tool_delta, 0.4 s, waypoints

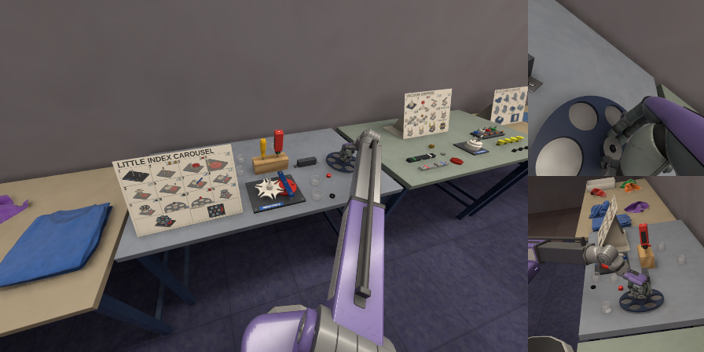R 463 613 826, 0 100 0, -7 0 100, 23, tips 15 28 122, 24 66 123, 5 66 123, -8 28 67, -17 30 58. Base. Camera 644, 0 67 74, 100 0 0

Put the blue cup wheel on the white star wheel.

R525488422500500496485t504533484i497481494m500481492r500500498l500501500
